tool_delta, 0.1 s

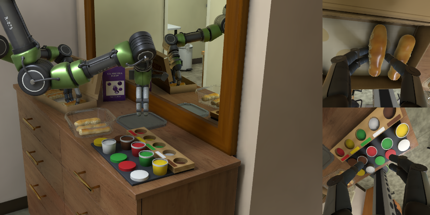R -55 489 1358, 0 100 0, 3 0 -100, 58, tips 0 -38 145, 12 37 146, -12 37 146. L -404 665 1903, 5 100 -5, 67 -7 -74, 37, tips 0 27 146, 12 -26 146, -12 -26 146. Base. Camera 1588, 1 34 94, 100 -2 0

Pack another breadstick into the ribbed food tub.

R500501500500500500501t500500500i500500500m500500500 L500502501509501500501t500500499i500499500m500499500 B500500500
